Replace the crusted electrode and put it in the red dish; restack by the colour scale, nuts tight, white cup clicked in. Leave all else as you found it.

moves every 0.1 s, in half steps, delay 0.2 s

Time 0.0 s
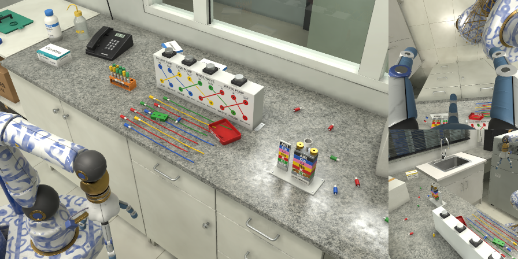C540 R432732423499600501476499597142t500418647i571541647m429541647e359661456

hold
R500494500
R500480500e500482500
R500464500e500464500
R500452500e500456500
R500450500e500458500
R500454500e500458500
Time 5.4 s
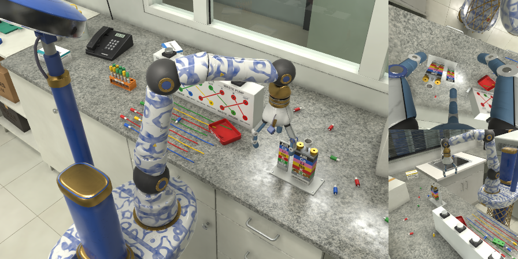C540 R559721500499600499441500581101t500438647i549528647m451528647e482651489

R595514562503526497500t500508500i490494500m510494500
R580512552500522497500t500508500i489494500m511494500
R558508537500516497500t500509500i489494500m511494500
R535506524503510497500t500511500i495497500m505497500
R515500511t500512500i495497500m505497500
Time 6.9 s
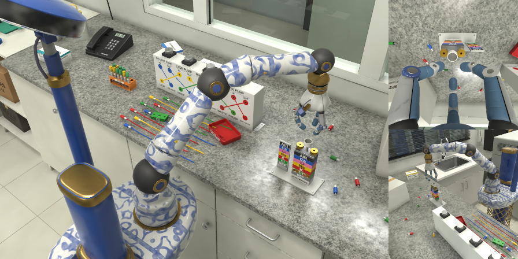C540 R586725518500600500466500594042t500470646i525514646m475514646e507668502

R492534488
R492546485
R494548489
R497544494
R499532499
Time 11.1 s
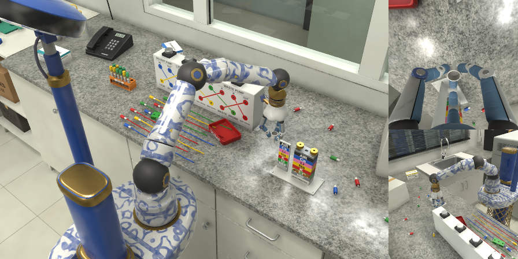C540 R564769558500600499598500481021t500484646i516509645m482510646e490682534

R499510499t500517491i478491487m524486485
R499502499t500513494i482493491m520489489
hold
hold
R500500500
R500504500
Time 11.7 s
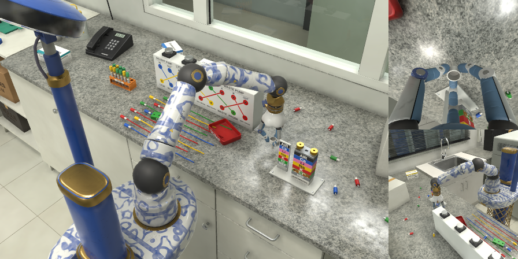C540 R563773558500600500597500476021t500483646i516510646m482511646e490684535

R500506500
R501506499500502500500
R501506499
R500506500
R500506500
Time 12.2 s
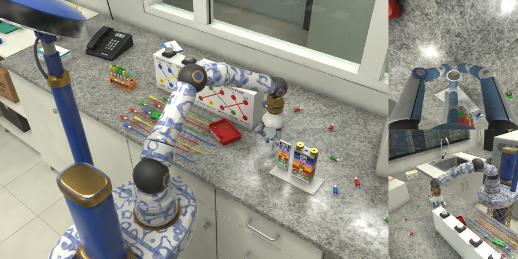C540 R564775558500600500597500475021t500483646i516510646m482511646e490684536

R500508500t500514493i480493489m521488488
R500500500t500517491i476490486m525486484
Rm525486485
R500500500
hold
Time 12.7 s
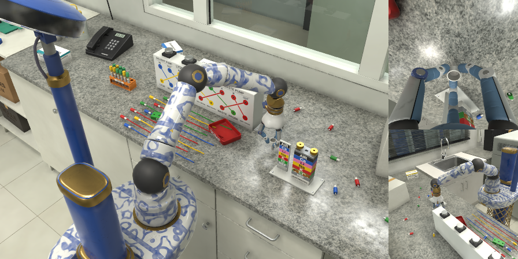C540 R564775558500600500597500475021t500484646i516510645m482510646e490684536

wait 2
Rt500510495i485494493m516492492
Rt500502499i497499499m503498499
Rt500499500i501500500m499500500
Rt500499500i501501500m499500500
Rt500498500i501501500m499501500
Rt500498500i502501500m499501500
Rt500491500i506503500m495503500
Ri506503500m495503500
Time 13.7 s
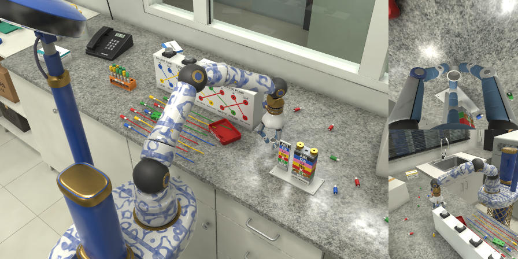C540 R563775558500600500597500475027t500480646i518511646m479512647e490684536

Rm497501500
hold
R500496500
R500486500i500500501
R500472500
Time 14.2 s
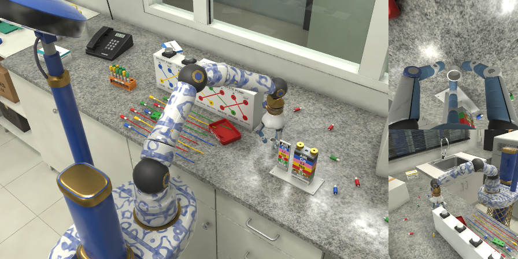C540 R564775558500600500597500475040t500472646i524514646m475514647e490684536

R500460500500506500500
R501450496500520500500
R507438487500546500500
R514428472501572501500
R526422454501590501500
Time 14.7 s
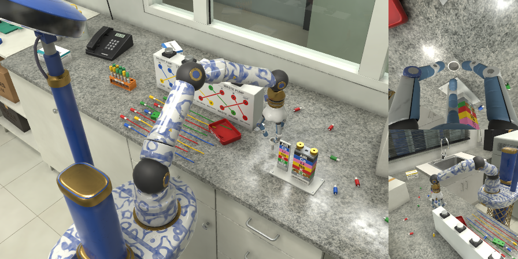C540 R564763557500600500591500459040t500472646i524514647m475514647e489680533

R537424433500600500500e512492487
R542432422500604500500e522500488
R546444414500604500500
R550454410500604500500
R551462409500604500500
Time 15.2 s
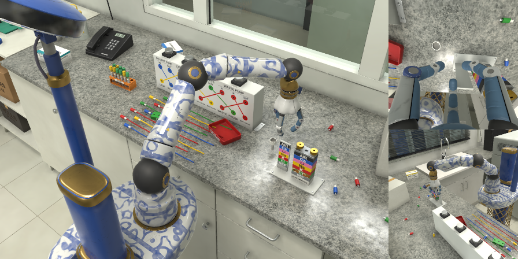C540 R574745539500600500524500403040t500472646i524514647m475514647e493678529

R553470407500602500500
R550480410500598500500
R543492417500586500500e550524478
R533502438500568500500
R520512464500544500500
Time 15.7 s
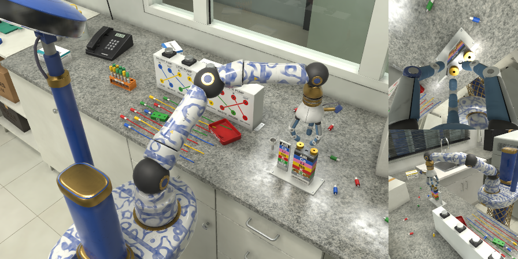C540 R587738516500600500439500421040t500472646i524514647m475514647e506682522

R511512483500524500500
R503508494500510500500
R500502500
hold
hold
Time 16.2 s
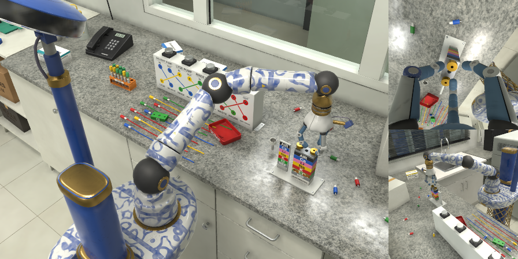C540 R590740511500600500422500437040t500472646i524514647m475514647e510684521

hold
R500500500t500503501i497498500m504498500
R500504503t500503499i494496498m506497498
R502508504t500501500i498498500m502499500
R500510503t500504499i494497498m505497498
R500512500t500511496i487493494m512493494
R500512500t500501500i498499499m502499500
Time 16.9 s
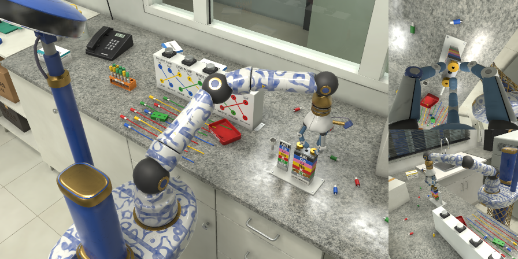C540 R590741511500600500423500437031t500475646i520511646m480512646e510685521

R500510500t500496502i505503502m495503503
R500510500t500494503
R500500500i509505504
Ri511506505
Ri509506504
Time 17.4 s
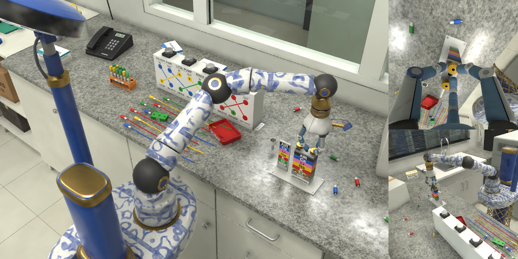C540 R590743511500600500423500437028t500476647i515509644m479512647e509685522

Ri502501501
Ri499499500
Ri498499499
hold
R500500500
R500504500
R500508500
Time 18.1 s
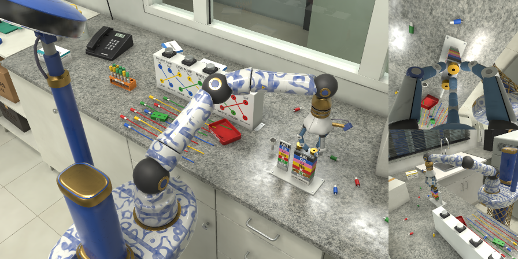C540 R590743511500600500423500437033t500475647i521512647m479512647e510685521

R500510500
R500510500
R500510500
R500512500
R500512500
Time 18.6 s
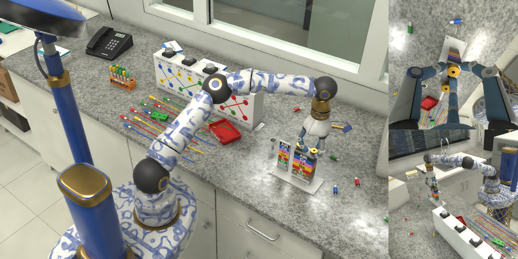C540 R590745511500600500423500437033t500475647i521512647m479512647e510686522

R500498500
Rm499501501
hold
R500500500
hold
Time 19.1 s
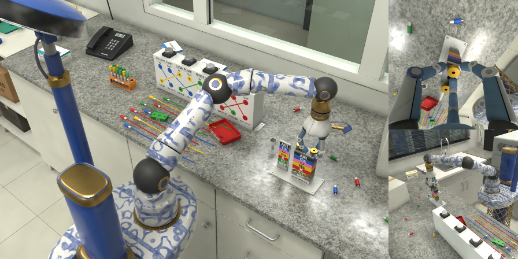C540 R590745511500600500423500437033t500475647i521512647m479512647e509686522

hold
R500498500499498499500t500506500i496498500m505497500
R500496500499496499500
R500496500500496500500t500506500i496497500m505497500
R499498499500496500500t500506500i496497500m505497500
R499500499500492500500t500501500i495497500m505497500
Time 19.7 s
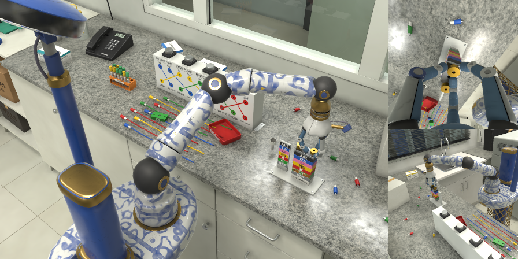C540 R590745511500600500424500435025t500480647i519511647m482510647e509686522

R500500500500486500500i500500499m505497500
R500500500500478500500t500506498i495497498m504498498
R500500500500470500500t500512495i490494494m510495494
R500500500500458500500t500513494i487491493m512494492
R501500499500444500500
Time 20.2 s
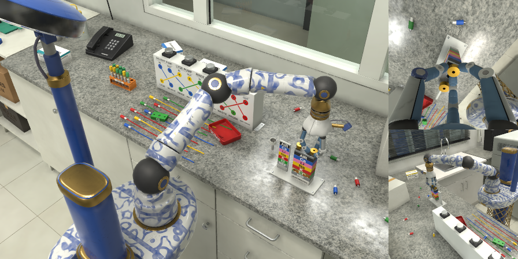C540 R590745511500600500433500426021t500482648i517511647m485508647e509685521

R501498499500420500500t500511495i489490494m512495494
R501498499500398500500i489489494e499486486
R501498499499388499500m513495493
R500498500499388499500t500512494i487487492m515494492
R501498499500386500500t500514494i486487491m517493491
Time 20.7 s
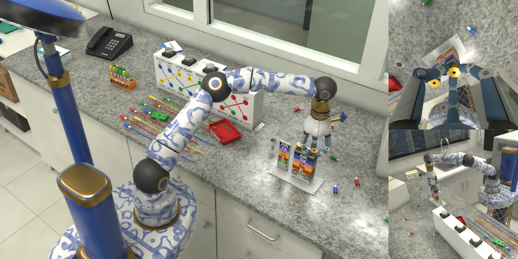C540 R590745511500600500497500400019t500483647i516511646m485508646e509681518

R503498500500386500500i485486490m518492490e503486481
R501498501500386500500
R501498501500386500500t500514493
R501498501500386500500
R502498504499386499500
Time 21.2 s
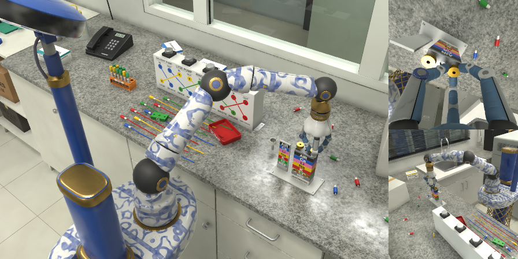C540 R590745511500600501585500448019t500483647i516510646m486508646e509676513

R502498504499386499500e502490483
R500498503500386500500
R500498503500386500500
R500498503500386500500
R499496504500386500500
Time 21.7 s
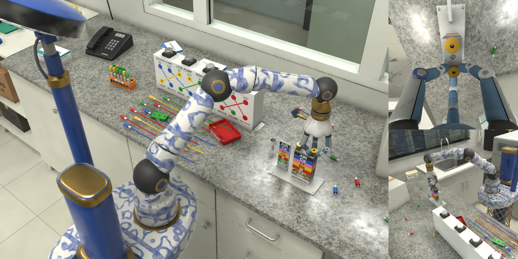C540 R590745511500600500588500548019t500483647i516510646m486508646e509673507

R499498504499386501500e502494486
R497498503500386500500
R497496503500386500500
R497496503500386500500t500515493i486487491m518493491
R497498503499386499500
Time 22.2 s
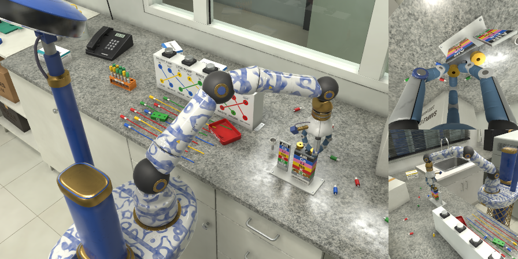C540 R590745511499600500501500600019t500483647i516510646m486508646e510671501

R497498500500386500500
R497496500499386501500e501496484
R497496500500386500500i484490491m516491491
R496498499500392500500
R497498497500432500500
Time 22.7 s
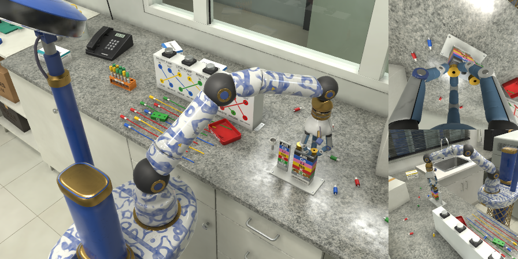C540 R590745512500600499414500551019t500483647i518508646m488509646e511670496

R500498497500474500500
Ri483490491m515490491
hold
Rt500511495i487492493m511492493
R499498499500506500500t500504498i496497498m504498498
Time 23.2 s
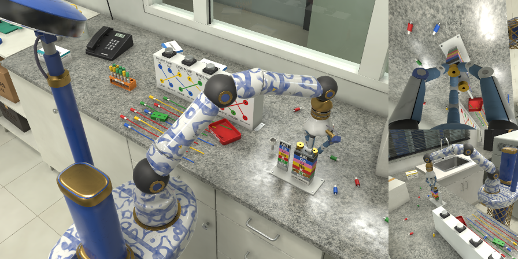C540 R590745512500600500401500511019t500483647i517508646m487509646e512669495

R499498499500510500500t500499500i501500500m500501500
R500498497500516500500t500499500i501501500m499501500
R500498497500528500500t500498500i501501500m499501500
R499498499500564500500t500498500i502501500m499500500
R500500500500600500500t500495500i504502500m496502499
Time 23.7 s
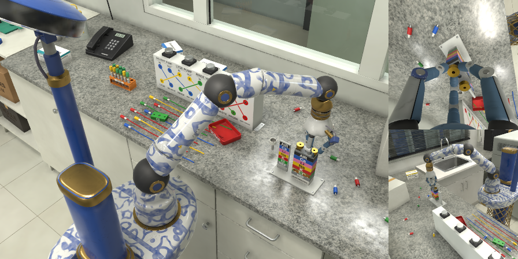C540 R590745511500600500403500524023t500481647i519509646m485511647e511669495

R500500500500616500500i502502500m495501499e495508526
R500500500501620501500t500498499i500501500m495501499
R499500501501622501500i499501500m498500500
R500500500500622500500
R500500500500620500500
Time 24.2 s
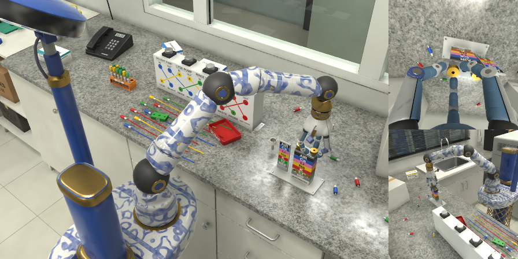C540 R590745511499600500470500596031t500476647i521511647m480512646e510671500

R500500500500620500500e495510526
R500500500500620500500m500499500
R500500500501620499500
R500500500503620500500
R499500499501622501500
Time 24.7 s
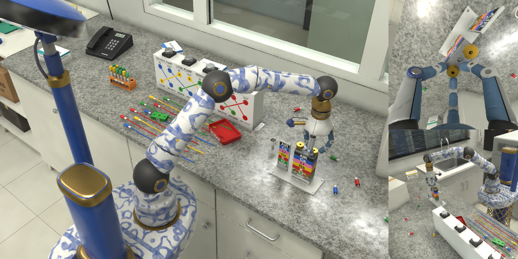C540 R590745511500600500573500569031t500477646i520512647m480512646e509673506

R500500500500622500500e497516527
R500500500500620500500
R500500500501620499500
R500500500501622499500
R499500499500620500500e500518524
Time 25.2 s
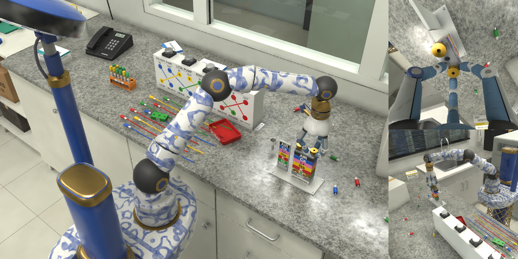C540 R590745511500600500594500465031t500477646i520512647m480512646e509676512

R497500500501620501500
R500500500500620500500
R500500500500622500500
R500500500501622499500e501522523
R500500500501620499500
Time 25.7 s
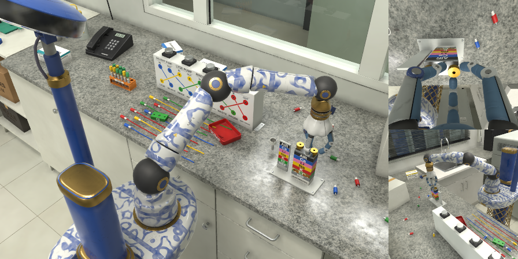C540 R590745511500600500509500400031t500477646i520512647m480512646e509681518

R500500500500620500500
R500500500500612500500
R500500500500572500500
R500500500500526500500
hold
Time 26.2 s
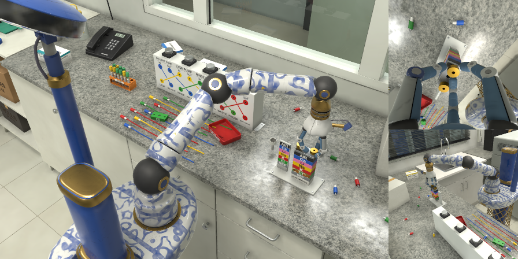C540 R590745511500600499423500436031t500477646i520512647m480512646e509685522

R500500500500500500500
hold
Rt500502500i498499500m502499500
R500498500500498500500t500504500i496498500m504498500
R500498500500496500500t500504500i496498500
R500500500500492500500t500504500i496498500m504498500
R500500500501490501500t500504500i499500500m504498500
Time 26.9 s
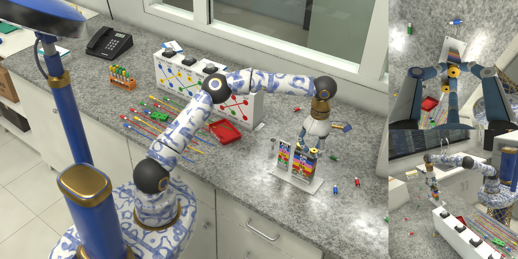C540 R590745511500600499423500437026t500479646i518511647m482510646e509685522

R500500500501486501500t500499500m504498500
R500500500500474500500t500503499i495497498m503498499e499500501
R500500500499436499500t500507496i489493494m508495495
R500500500500400500500t500510496i487492494m511494494
R500498500500384500500i488491493m512495493
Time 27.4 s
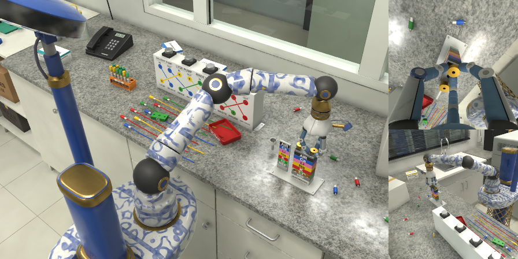C540 R590745511500600500436500423021t500481646i516511647m484508647e509684521

R500498500500380500500t500509496i487490493m513494493e498482485
R500498500500380500500t500511495i486489492m515493492
R500498500500380500500i485489491m516493491
R499498501500380500500
R499496501500380500500e499486483
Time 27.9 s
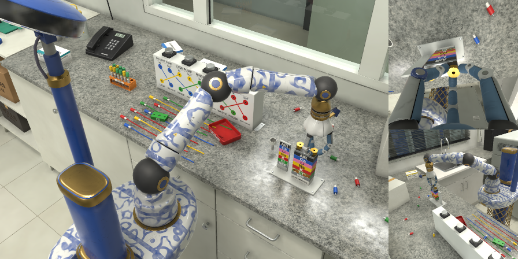C540 R590745511500600500537500407019t500483646i515511646m485508646e509679516

R499496501500378500500
R499498501499378499500
R499498501500380500500
R500496503499382501500
R500496503499380501500i486488491m517494491
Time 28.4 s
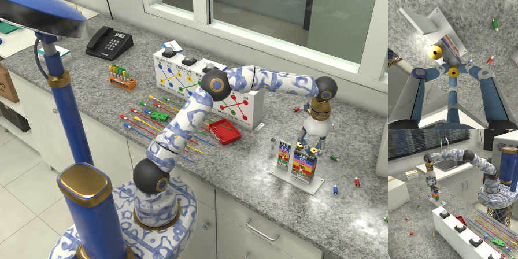C540 R590745511500600500600500492019t500483646i514511646m484508646e509675510

R499498501500378500500e501490482
R499496501500380500500
R499496501500380500500
R499498501500380500500
R499496501500380500500
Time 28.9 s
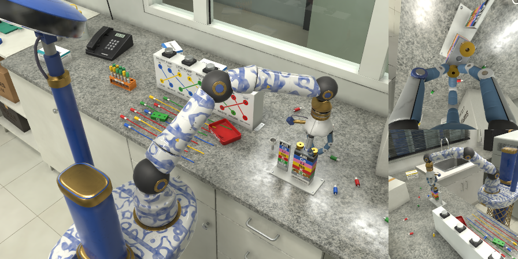C540 R590745511500600500551500586019t500483646i514510646m485508646e510672504

R499496501499380499500
R499496501499378499500e501492484
R497496500500380500500
R497498500499380501500
R497496500500380500500t499512494i486489492m516495492
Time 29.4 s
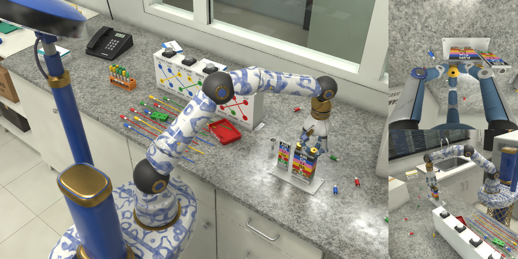C540 R590745511500600500446500584019t500482646i515509646m485507646e510670499

R499496501500388500500
R500496500500428500500
R499496499500472500500
hold
hold
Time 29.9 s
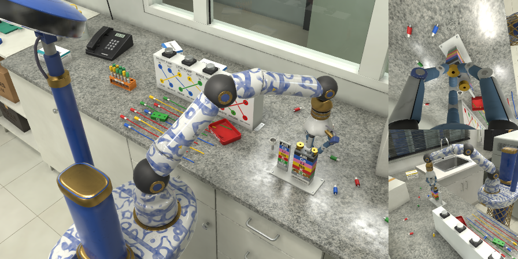C540 R590745511500600500401500513019t500482646i516509646m486508646e511669494

R499498499500506500500t500509496i488492494m511496495
R499498499500510500500t500503498i496497498m504499498
R500496500500516500500t500499500i501500500m499500500
R500498500500528500500t500499500i501501500m499501500
R500498500500562500500t500498500i501501500m499501500
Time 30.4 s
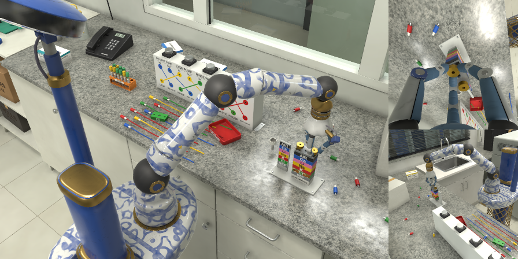C540 R590745511500600500401500517020t500481646i516509647m485509646e511669495

R499500499500598500500t500498500i501501500m498501500e492504523
R497500500500616500500t500498500i502502500
R499500501500622500500
R500500500501622499500m498500500
R500500500501620499500m498501500
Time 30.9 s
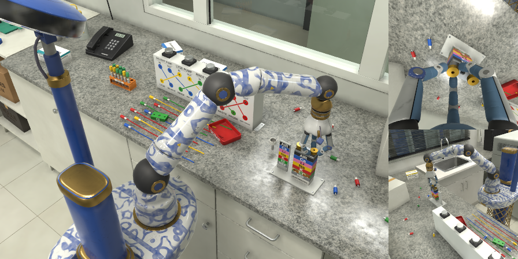C540 R590744511500600500440500580027t500478646i519511647m482510646e510670500

R500500500501620501500t500499500
R500500500501620501500e500512527
R500500500500620500500m499501500
R500498500500622500500
R500500500501620501500
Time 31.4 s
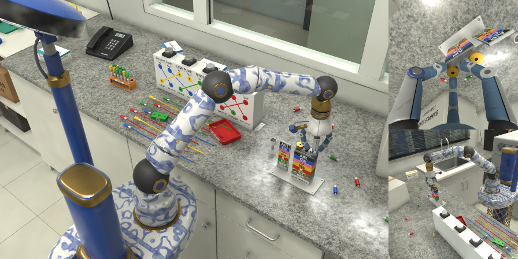C540 R590745511500600500546500589029t500477646i520512647m480511646e509672506

R501500499501620499500
R500500500500620500500e495514526
R499500499500620500500
R500500500500620500500
R500500500501620499500
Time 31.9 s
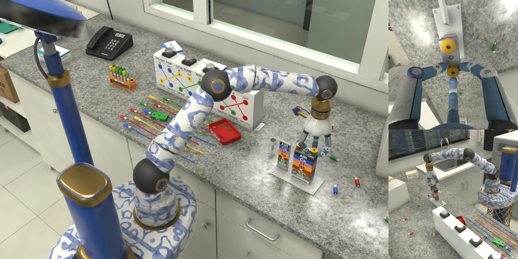C540 R590744511500600500600500498030t500477646i520512647m480512646e509676511

R500500500501620499500e498518523
R500500500500620500500
R500500500500620500500
R500500500501622499500
R499500499501620499500e500520521
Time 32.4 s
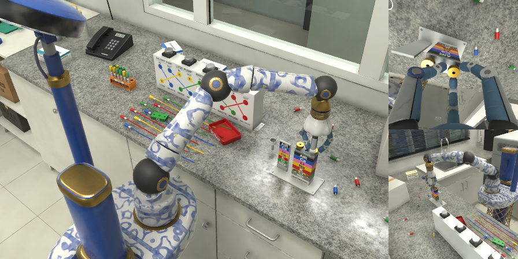C540 R590744511500600500542500409030t500477646i520512647m480512646e509680517

R497500500500620500500
R499500501500622500500
R500500500501614499500
R501500499501570499500
R500500500500526500500
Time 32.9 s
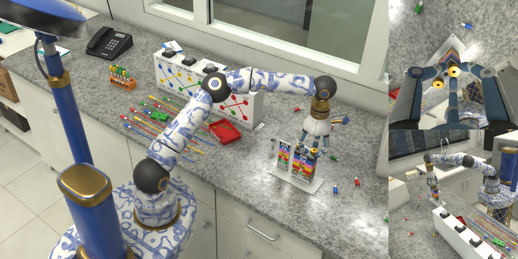C540 R590744511500600500437500422030t500477646i520512647m480512646e509685521

hold
hold
R500500500501498501500t500502500i497498499m502499500
R500500500501496501500t500504500i495497499m504498500
R500500500500492500500t500504500i495497500
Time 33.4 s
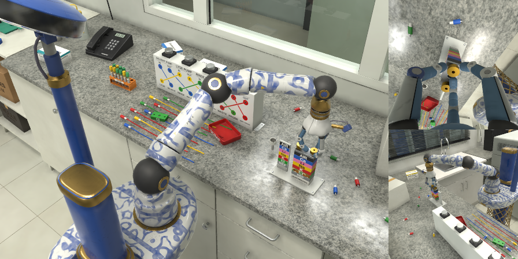C540 R590745511500600500422500437030t500477646i520512647m480512646e509685521

R500500500500490500500t500504500i501500500m504498500e502504504
R500500500500484500500t500499500i501500500m504497500
R500500500500472500500t500499500m504497500
R500500500500438500500t500502499i498498499m501499499
R500498500500402500500t500507498i492495497m506497497
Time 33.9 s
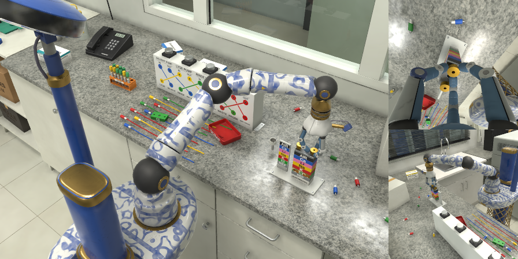C540 R590745511500600500429500429023t500480647i518511647m485509647e509685522

R500498500500384500500t500511495i487492493m512494493
R500498500499380499500t500513494i483489490m516492490e498482485
R500498500499378499500i484489491m516492491
R500498500500378500500t500511495
R501498501499380501500i485488491e501486482
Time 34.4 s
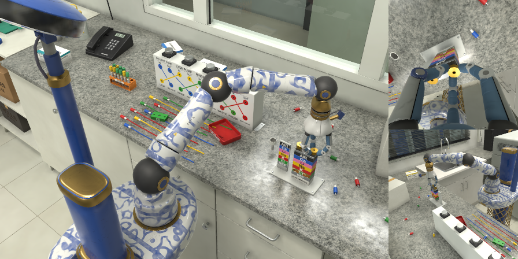C540 R590745511500600500515500401019t500483646i516511646m485507646e509680517

R501496501500378500500m516494491
R501496501500380500500i486487491
R501498501500380500500
R500496503500378500500e499488483
R500496503500378500500i487487492m517495492
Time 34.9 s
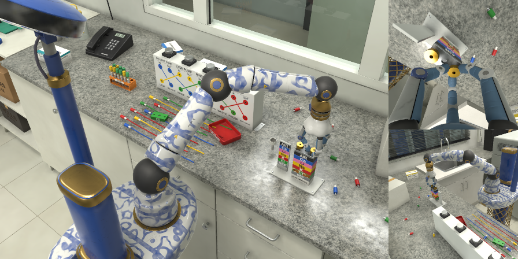C540 R590745511500600500595500470019t500483646i515511646m485506646e509676511

R500498503500380500500
R499496504500380500500
R499496504500380500500
R497496503499378499500
R497498503500380500500
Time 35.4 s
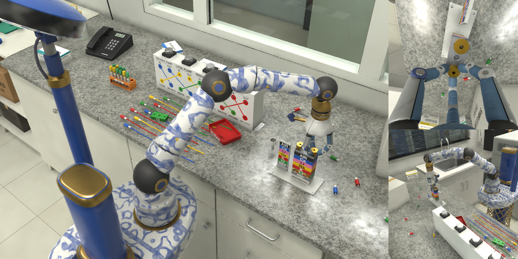C540 R590745511500600500569500572019t500483646i516509646m485508646e509672505

R497498503499380501500e502494483
R497496503499378501500i486490492m517494491
R496496502500380500500
R497498500500380500500
R497496500500380500500
